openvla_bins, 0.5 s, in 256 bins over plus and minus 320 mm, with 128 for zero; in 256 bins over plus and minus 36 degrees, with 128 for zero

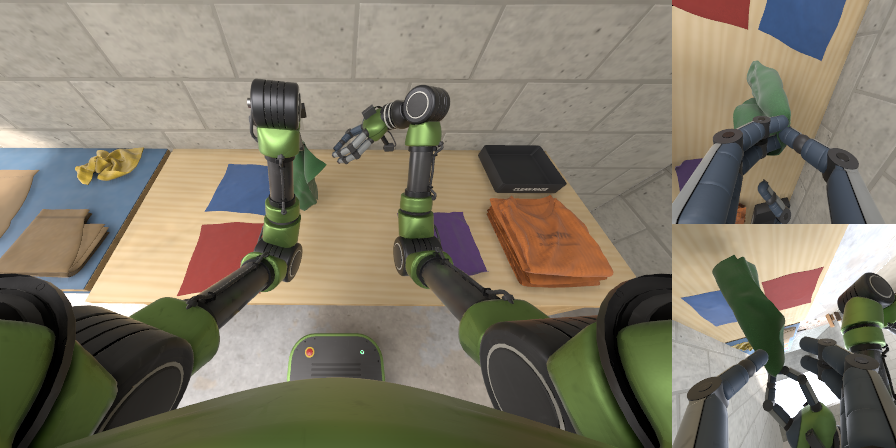R 9 -199 614, -80 46 40, 6 71 -70, 35, tips 0 -26 146, 12 25 147, -12 25 147. L -109 -225 616, 0 20 98, -14 -97 20, 0, tips 0 3 141, 12 -4 144, -12 -6 144. Base. Head 0 58. Camera 771, 0 -53 -85

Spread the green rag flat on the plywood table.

112 140 138 128 128 128 58 128 127 128 128 129 128 128 129 128 128 128 128 128 128 128 0 128 128 128 128 128 128 128 128 128 128 128 128 128 128
